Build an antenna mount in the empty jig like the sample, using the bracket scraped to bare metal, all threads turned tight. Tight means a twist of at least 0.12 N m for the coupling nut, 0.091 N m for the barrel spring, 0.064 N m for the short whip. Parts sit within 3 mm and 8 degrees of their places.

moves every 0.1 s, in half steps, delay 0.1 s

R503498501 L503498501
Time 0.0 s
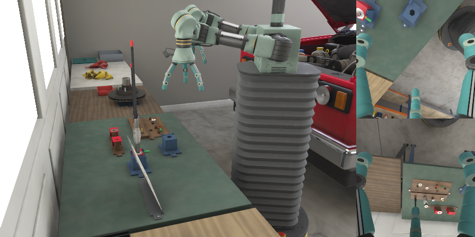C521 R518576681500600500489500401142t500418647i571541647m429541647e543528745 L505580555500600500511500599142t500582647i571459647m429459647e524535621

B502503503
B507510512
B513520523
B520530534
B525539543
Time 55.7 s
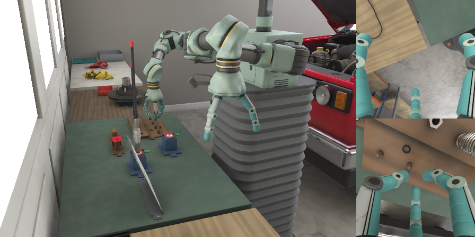C521 R467640630501600500476500597027t500479647i519511646m482511647e490551689 L531580446500600500464500593142t500582647i571459647m429459647e517535513

R484520550501480502500
R494512520
hold
hold
hold
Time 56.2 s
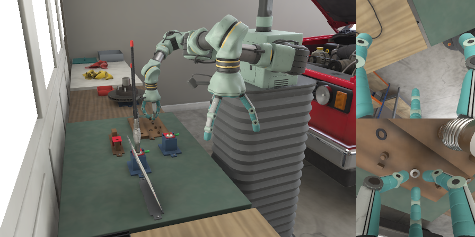C521 R464643637500600500467500594027t500479647i519511646m482511647e493552693 L531580446500600500464500593142t500582647i571459647m429459647e517535513

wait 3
R503496498
R505496497
hold
R503496498
hold
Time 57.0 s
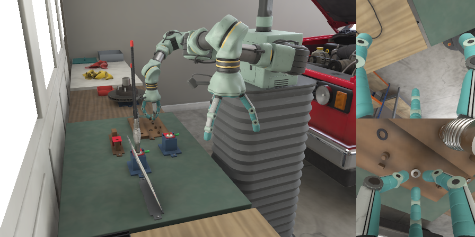C521 R465643637500600500467500594027t500479647i519511646m482511647e493552693 L531580446500600500464500593142t500582647i571459647m429459647e517535513

hold
R502510499
R502524499e489506486
R502532499499500498500
R502530499
R503520501500500500500
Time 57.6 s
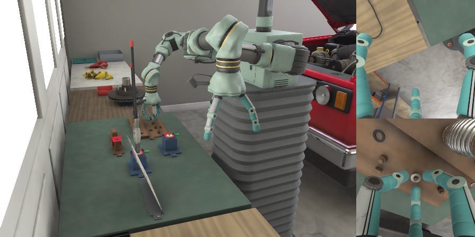C521 R465649636501600500467500594027t500479647i519511646m482511647e491553691 L531580446500600500464500593142t500582647i571459647m429459647e517535513

hold
hold
hold
Rt500505500i497498500m504497500
Ri496497500m505497500
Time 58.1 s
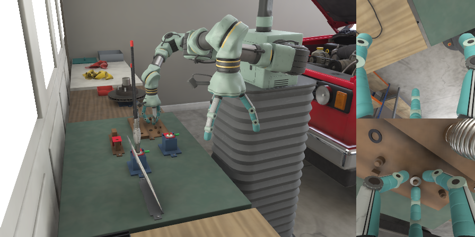C521 R465650637500600500467500594026t500479647i518511646m482511647e491554691 L531580446500600500464500593142t500582647i571459647m429459647e517535513

Rt500505500
Rt500505500i496497500m505497500
Rt500505500i496498500m505497500
Rt500500499i496498500m501500500
R502496499t500503498i497498498m504498497
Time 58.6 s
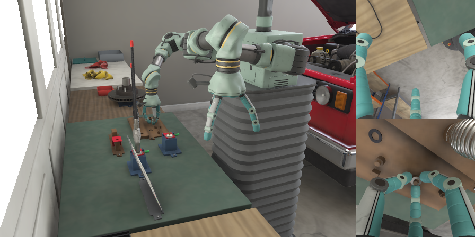C521 R465650637500600500467500594015t500485648i515508647m486508648e491554691 L531580446500600500464500593142t500582647i571459647m429459647e517535513

Rt500506497i493496496m509495495
Ri494497496m508496496
Rm507497497
Rt500505498
hold
